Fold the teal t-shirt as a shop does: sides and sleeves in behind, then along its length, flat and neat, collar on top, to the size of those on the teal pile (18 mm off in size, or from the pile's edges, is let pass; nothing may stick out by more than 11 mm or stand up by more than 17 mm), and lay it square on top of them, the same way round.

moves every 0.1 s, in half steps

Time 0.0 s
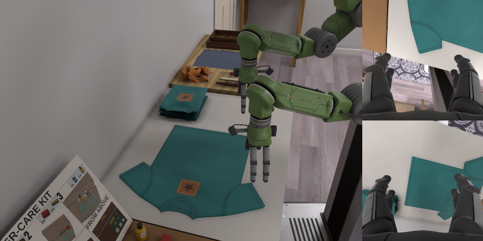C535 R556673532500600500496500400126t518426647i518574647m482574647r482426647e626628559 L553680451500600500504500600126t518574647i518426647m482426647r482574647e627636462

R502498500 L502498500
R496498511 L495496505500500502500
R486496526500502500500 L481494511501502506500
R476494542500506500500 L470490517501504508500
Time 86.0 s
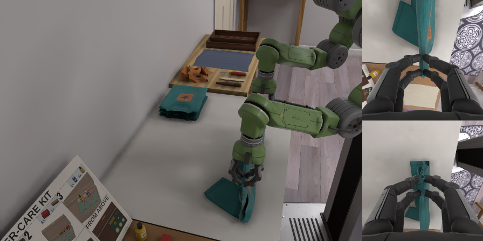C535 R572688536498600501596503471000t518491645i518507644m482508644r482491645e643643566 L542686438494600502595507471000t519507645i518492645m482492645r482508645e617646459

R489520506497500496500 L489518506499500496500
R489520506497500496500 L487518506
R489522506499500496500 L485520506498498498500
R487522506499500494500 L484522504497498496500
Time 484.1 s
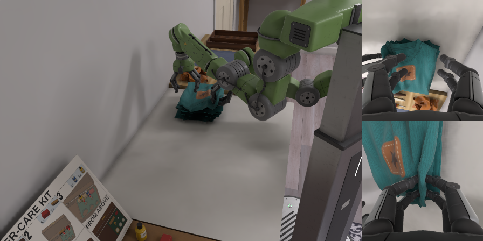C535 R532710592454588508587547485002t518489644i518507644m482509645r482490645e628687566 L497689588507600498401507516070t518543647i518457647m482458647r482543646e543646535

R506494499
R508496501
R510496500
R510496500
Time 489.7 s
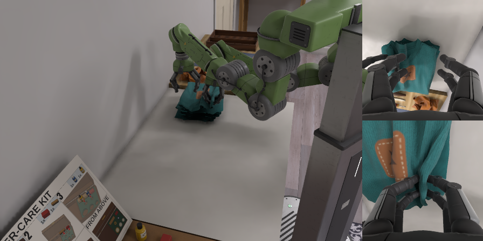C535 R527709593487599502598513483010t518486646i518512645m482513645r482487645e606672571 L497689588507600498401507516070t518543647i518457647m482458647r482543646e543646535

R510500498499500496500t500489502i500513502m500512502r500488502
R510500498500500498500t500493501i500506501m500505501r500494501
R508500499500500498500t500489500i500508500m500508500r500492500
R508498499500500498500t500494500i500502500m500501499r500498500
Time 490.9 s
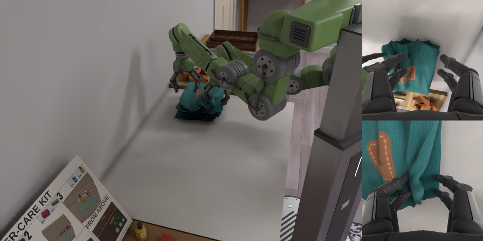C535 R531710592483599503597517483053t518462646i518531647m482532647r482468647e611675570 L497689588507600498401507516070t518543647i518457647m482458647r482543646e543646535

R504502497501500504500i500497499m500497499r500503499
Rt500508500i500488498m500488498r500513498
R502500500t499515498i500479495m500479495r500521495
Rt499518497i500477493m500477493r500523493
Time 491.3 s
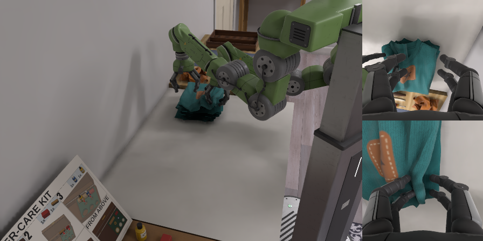C535 R531710592482598503597518483030t518472645i518518644m482518644r482482644e612676570 L497689588507600498401507516070t518543647i518457647m482458647r482543646e543646535

Ri500486496m500486496r500514496
Rt500506499i500495500m500495500r500505500
Rt500501501i500502503m500501503r500499503
Ri500503503
Rt500499502i500503503m500502502r500499502
Rm500502502r500498502
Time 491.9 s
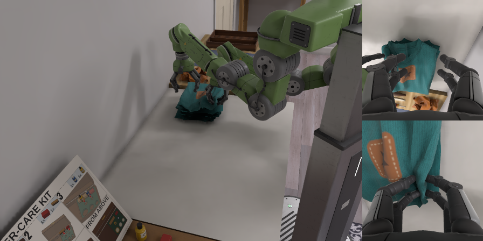C535 R531710592482598503597518483017t518479646i518512645m482512645r482487645e612676570 L497689588507600498401507516070t518543647i518457647m482458647r482543646e543646535

Ri500502501
Ri500501501
Rm500501501
hold
Rr500499501
hold
Ri500501500
hold
hold
hold
hold
Rm500501500r500499500
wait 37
R500498500501500506500
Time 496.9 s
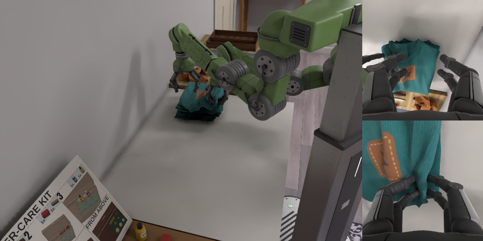C535 R531710592482598503597518483019t518479646i518514646m482515646r482486646e612676570 L497689588507600498401507516070t518543647i518457647m482458647r482543646e543646535

R498498500502500514500t500501501i500498500m500498500r500501500
R500500500502500514500i500499500m500499500r500500499
R500500500502500510500i500503500m500503500r500497500
R500500500501500508500i500506501m500506501r500494501
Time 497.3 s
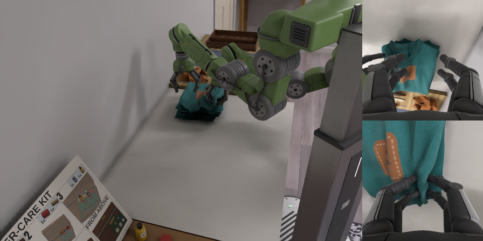C535 R530710592473596504595527484018t518480647i518515646m482515646r482485646e615679569 L497689588507600498401507516070t518543647i518457647m482458647r482543646e543646535

R500500500501500508500
R500500500501500506500
R500500500501500504500r500499500
R498500500m500501500
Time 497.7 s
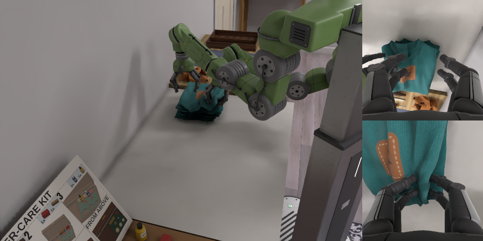C535 R529710592470595505594531484022t518480647i518519647m482519647r482481647e616680569 L497689588507600498401507516070t518543647i518457647m482458647r482543646e543646535

R496500501500500502500t500502500i500499500m500499500r500501500
R496500501501500504500t500505499i500493498m500493498r500507498
R496500501501500506500t500511496i500484494m500484494r500516494
R496500501501500508500t500519492i500472487m500472487r500527487
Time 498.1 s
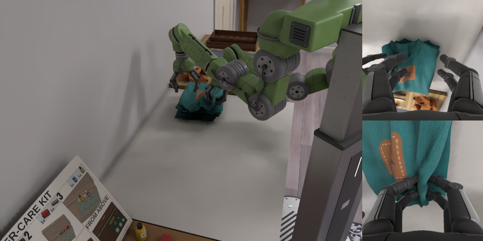C535 R528710592467594505593534484006t518488644i518510644m482511644r482489644e617681569 L497689588507600498401507516070t518543647i518457647m482458647r482543646e543646535

R496500501501500508500t500524487i500466480m500466480r500533480
R498498500502500510500t500521489i500472483r500531482
R500500500502500510500t500524486i500468479m500466478r500534478
R500500500502500510500t501526484i500465475m500463474r500538474
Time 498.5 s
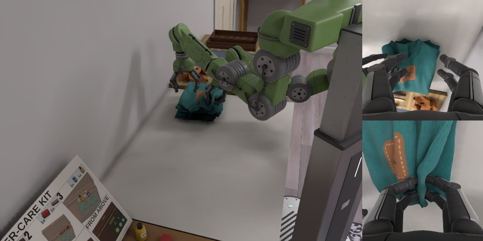C535 R527710593460592506590540485001t518490644i518508643m482509643r482490643e619683568 L497689588507600498401507516070t518543647i518457647m482458647r482543646e543646535

R498500500504500512500t501527483i500463474m500462473r500538473
R498500500504500512500i500463473r500539472
R500498500502500510500t500527483
R500500500502500512500
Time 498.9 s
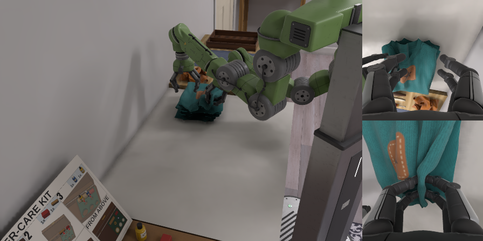C535 R526710593453588508587548486001t518490644i518507643m482508643r482491643e622686567 L497689588507600498401507516070t518543647i518457647m482458647r482543646e543646535

R500500500502500512500
hold
hold
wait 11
R504498499
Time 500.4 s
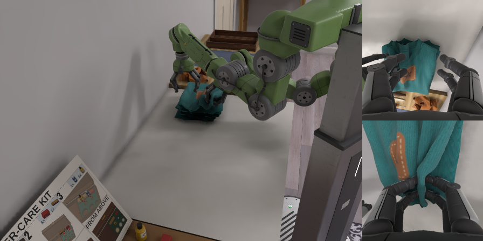C535 R526710593450586509585551486001t518490644i518507643m482508643r482491643e625687567 L497689588507600498401507516070t518543647i518457647m482458647r482543646e543646535

R506498499
R508496499
R510496498
R512496498
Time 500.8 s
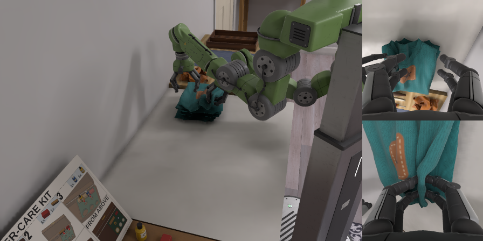C535 R527710593450586509585551486001t518490644i518507643m482508643r482491643e626687567 L497689588507600498401507516070t518543647i518457647m482458647r482543646e543646535

R512496500
R514498500
R514498498
R514498498
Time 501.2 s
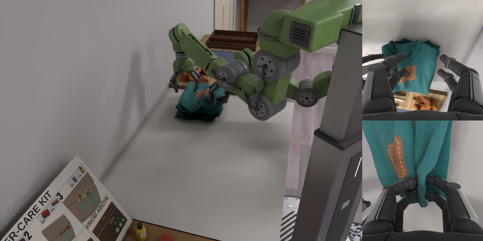C535 R529709593450586509585551486001t518490644i518507643m482508643r482491643e628688566 L497689588507600498401507516070t518543647i518457647m482458647r482543646e543646535

R514498498
R516498498
R516498498
R514498500
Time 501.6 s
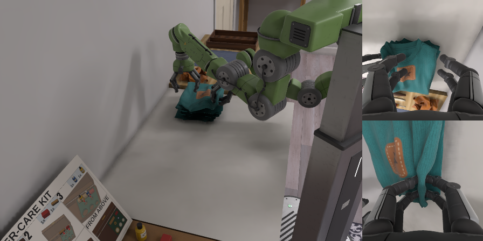C535 R532709592450586509585551486001t518490644i518507643m482508643r482491643e630689566 L497689588507600498401507516070t518543647i518457647m482458647r482543646e543646535

R512498500
R510500498
R510500498
hold
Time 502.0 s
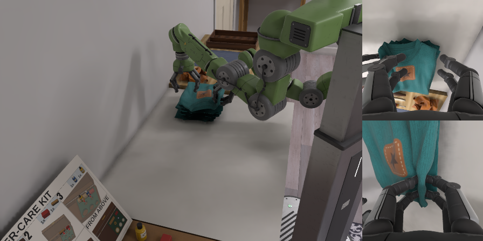C535 R534709592450586509585551486001t518490644i518507643m482508643r482491643e632689565 L497689588507600498401507516070t518543647i518457647m482458647r482543646e543646535

R504498499
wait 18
R504498499
R508498499
R510500498
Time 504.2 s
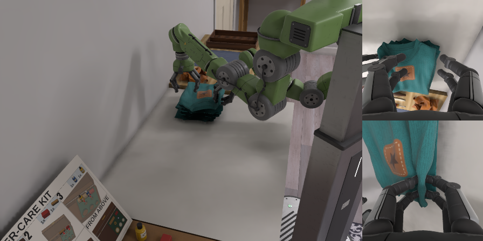C535 R535709592450586509585551486001t518490644i518507643m482508643r482491643e632689565 L497689588507600498401507516070t518543647i518457647m482458647r482543646e543646535

R512500498
R512500498
R510498498
R508498499
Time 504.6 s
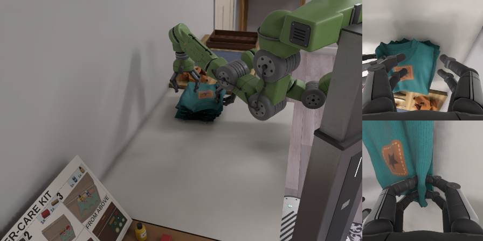C535 R537709592450586509585551486001t518490644i518507643m482508643r482491643e634690565 L497689588507600498401507516070t518543647i518457647m482458647r482543646e543646535

R508500499
hold
hold
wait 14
R502496500500502502500
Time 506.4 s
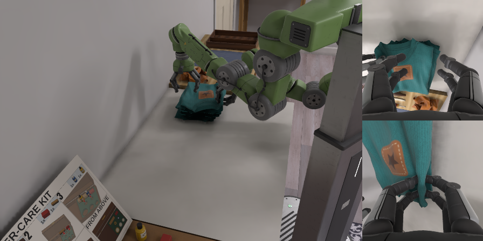C535 R537709592450586509585551486001t518490644i518507643m482508643r482491643e635690564 L497689588507600498401507516070t518543647i518457647m482458647r482543646e543646535

R500494500
R498494500500500502500
R494492501501500504500
R494490501501500504500
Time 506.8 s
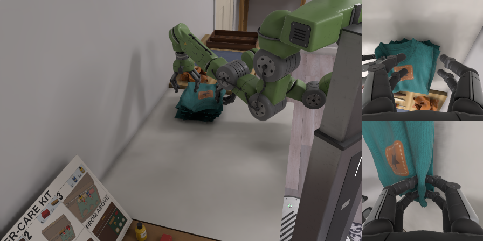C535 R536708592448585509584553485001t518490644i518507643m482508643r482491644e634690565 L497689588507600498401507516070t518543647i518457647m482458647r482543646e543646535

R494488501501500504500
R492488501501500506500
R490488502501500506500
R492488501501502506500
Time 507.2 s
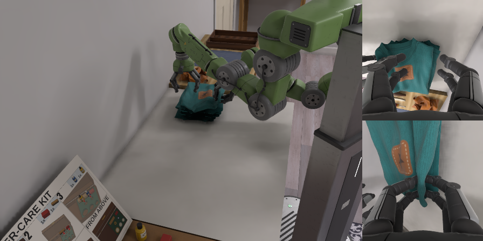C535 R534706593445583509582556486001t518490644i518507643m482508643r482491644e633690565 L497689588507600498401507516070t518543647i518457647m482458647r482543646e543646535

R492486501501502508500
R492486501501500508500
R492488501501500508500
R492490501501500506500
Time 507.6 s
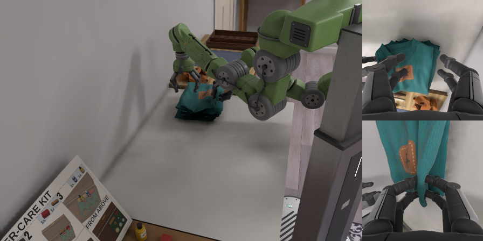C535 R532703593441580511579560486001t518490644i518507643m482508643r482490644e633690565 L497689588507600498401507516070t518543647i518457647m482458647r482543646e543646535

R494492499501500504500
R498494500501500504500
hold
hold
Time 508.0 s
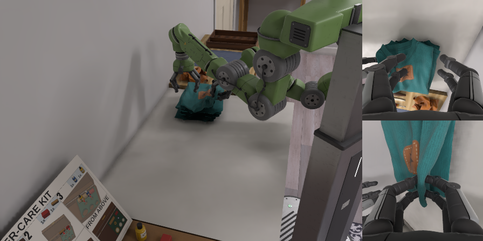C535 R531702593439578511577562486001t518490644i518507643m482508643r482490644e633690565 L497689588507600498401507516070t518543647i518457647m482458647r482543646e543646535

hold
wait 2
L503500491t500504500i500496500m500495500r500504500
L504502483t500510500i500490500m500490500r500510500
L505502477502502502500t500515500i500485500m500485500r500515500
